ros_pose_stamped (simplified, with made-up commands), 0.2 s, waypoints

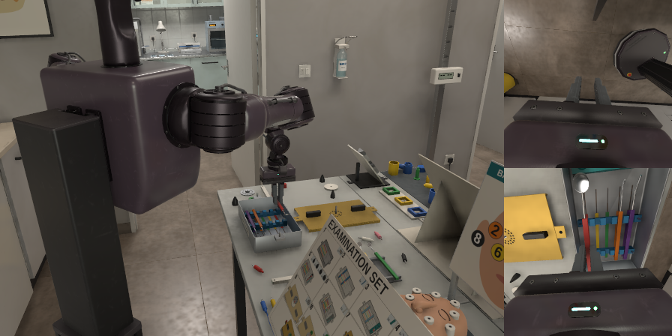R 584 -43 82, 0 0 -100, -73 68 0, 8. L 458 346 163, 0 1 -100, -70 -71 -1, 24. Base. Camera -484 -684 709, 76 53 -38, 56 -83 -3
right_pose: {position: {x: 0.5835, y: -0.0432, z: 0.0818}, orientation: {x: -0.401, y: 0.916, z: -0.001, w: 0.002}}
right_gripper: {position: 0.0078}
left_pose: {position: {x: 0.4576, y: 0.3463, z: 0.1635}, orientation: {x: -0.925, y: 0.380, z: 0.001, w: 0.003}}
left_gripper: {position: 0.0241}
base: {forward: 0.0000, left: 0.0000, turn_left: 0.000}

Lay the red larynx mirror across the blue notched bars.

right_pose: {position: {x: 0.5842, y: -0.0430, z: 0.0649}, orientation: {x: -0.401, y: 0.916, z: -0.001, w: 0.003}}
right_gripper: {position: 0.0000}
left_pose: {position: {x: 0.4577, y: 0.3460, z: 0.1635}, orientation: {x: -0.925, y: 0.380, z: 0.001, w: 0.003}}
